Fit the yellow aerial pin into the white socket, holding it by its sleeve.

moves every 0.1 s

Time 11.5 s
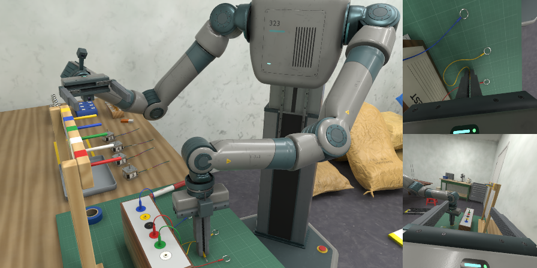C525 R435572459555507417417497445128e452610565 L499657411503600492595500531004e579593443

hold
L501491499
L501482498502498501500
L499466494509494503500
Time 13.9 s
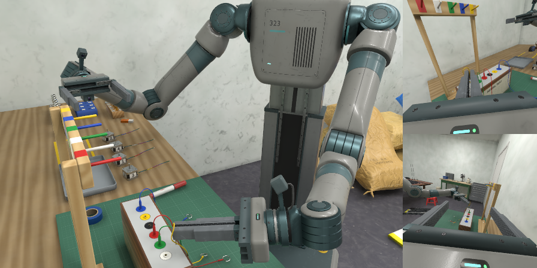C525 R435572460555507417417497445128e452610565 L484610376402514512512500599005e590602444

L485515500
L492510500500495502500
L497505501
hold
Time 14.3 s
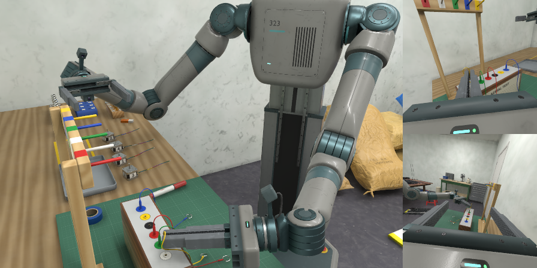C525 R435572459555507417417497445128e452610565 L480614376400509504504500600005e588605448

hold
hold
L501501502
L501504502
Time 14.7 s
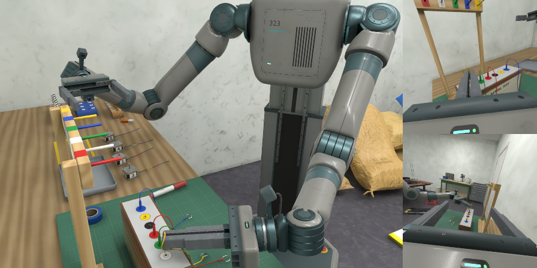C525 R435572459555507417417497445128e452610565 L480614376400509504504500600005e588605448

L502506502
L502506502
L502506501
L501506501
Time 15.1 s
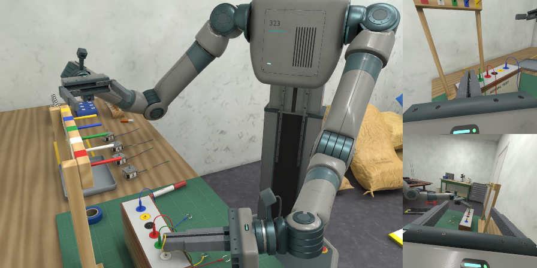C525 R435572460555507417417497445128e452610565 L480616376400509504504500600005e588605449

L501506501
hold
hold
hold
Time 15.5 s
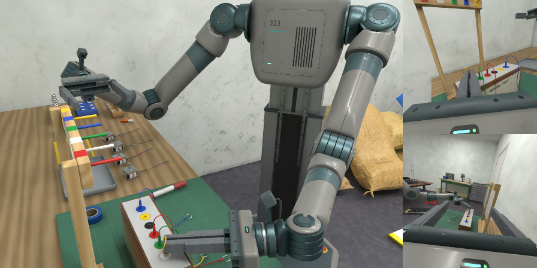C525 R435572459555507417417497445128e452610565 L480617376400509504504500600005e588605449

L501504501
L501506501
L501509501
L501511501
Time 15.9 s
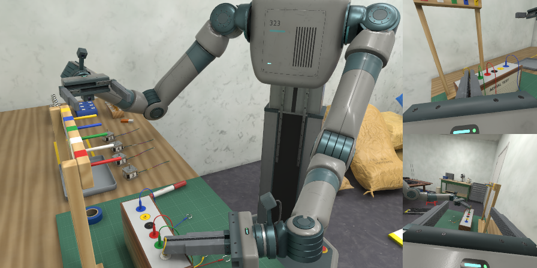C525 R435572460555507417417497445128e452610565 L480618376400508504504500600005e588605448

L501512501
L501513500
hold
hold
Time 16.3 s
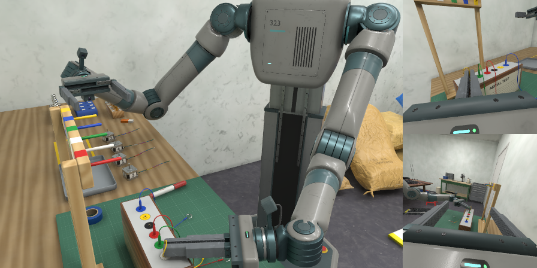C525 R435572460555507417417497445128e452610565 L480620376400507504504500600005e587604448

hold
hold
L500505501
L500502501
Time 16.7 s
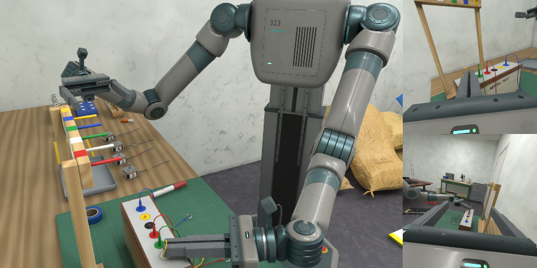C525 R435572460555507417417497445128e452610565 L480620376400507504504500600005e587604448

L500499501
L501497501
L501496501
hold
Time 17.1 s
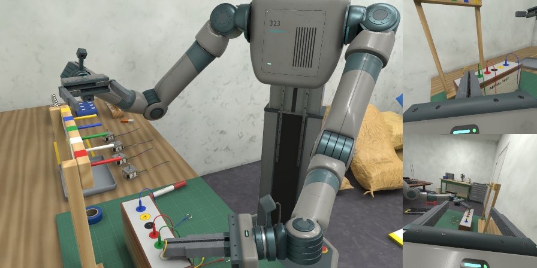C525 R435572459555507417417497445128e452610565 L480620376400509504504500600005e588605449

hold
hold
L501497501
L501498501500500501511
hold
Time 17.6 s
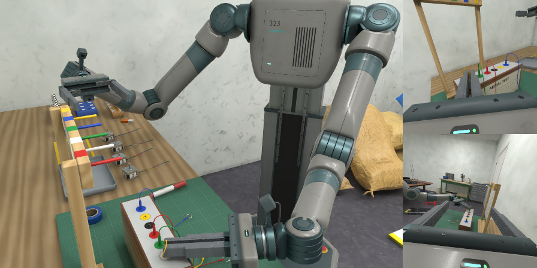C525 R435572459555507417417497445128e452610565 L480619376400509504504500600016e588605449

L501499501
hold
L502500500
L507499500
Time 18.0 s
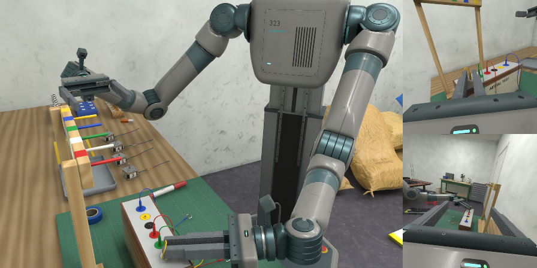C525 R435572459555507417417497445128e452610565 L480619376400509504504500600016e588605449

L513497500
L524496500
L532493500
L540488500
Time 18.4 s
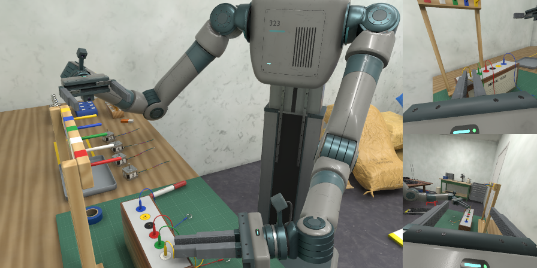C525 R435572459555507417417497445128e452610565 L486618376400509504504500600016e591608450

L543482499500500500529
L542474499
L538468500500500500527
L529466500
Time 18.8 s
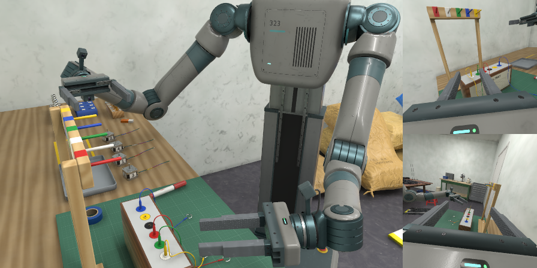C525 R435572459555507417417497445128e452610565 L499611375400509503503500600058e598613451

L520470501
L512478501500501501500
hold
hold
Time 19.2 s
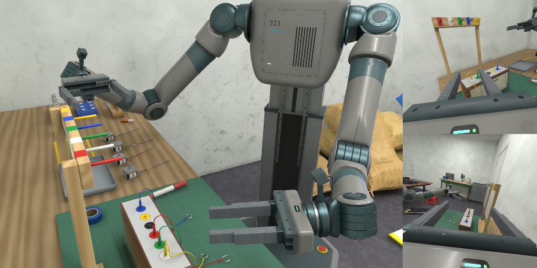C525 R435572459555507417417497445128e452610565 L502605376400509504504500600058e601614451

hold
hold
hold
hold
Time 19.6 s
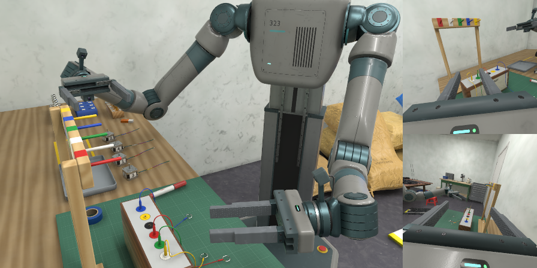C525 R435572459555507417417497445128e452610565 L502604376400509504504500600058e601613451

hold
hold
hold
hold
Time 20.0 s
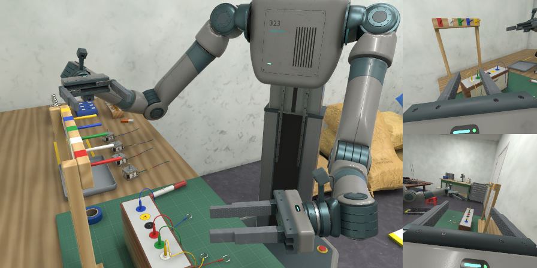C525 R435572459555507417417497445128e452610565 L502604376400509504504500600058e601613451

done
